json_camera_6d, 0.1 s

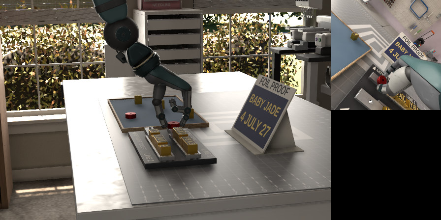R 19 26 1261, 2 98 22, 98 -6 18, 14, tips 15 26 124, 15 67 125, 7 44 70. Base. Camera 348, -2 -98 -22
{"arm": {"position": [0.019, 0.026, 1.261], "rotation": [-0.189, -0.211, 0.959, 0.982, -0.063, 0.180], "gripper": 0.014, "thumb": [0.015, 0.026, 0.124], "index": [0.015, 0.067, 0.125], "middle": [0.007, 0.044, 0.070]}, "base": [0.000, 0.000, 0.000]}

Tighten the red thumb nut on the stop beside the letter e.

{"arm": {"position": [0.019, 0.026, 1.261], "rotation": [-0.187, -0.209, 0.960, 0.982, -0.062, 0.178], "gripper": 0.019, "thumb": [0.012, 0.023, 0.124], "index": [0.018, 0.070, 0.125], "middle": [0.007, 0.044, 0.070]}, "base": [0.000, 0.000, 0.000]}
